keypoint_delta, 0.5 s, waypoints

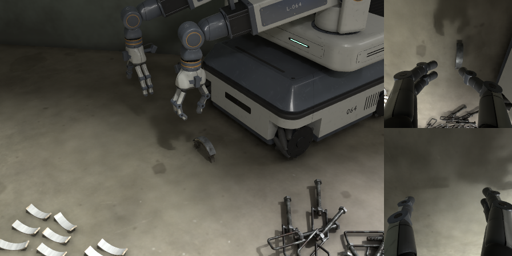R -217 757 1421, 0 100 0, 55 0 -84, 126, tips 0 -75 146, 12 74 147, -12 74 147. L -24 719 1156, -3 100 -2, 86 4 50, 40, tips 0 29 146, 12 -28 147, -12 -28 147. Camera 891, -2 56 83, 100 3 0

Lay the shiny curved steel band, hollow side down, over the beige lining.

done
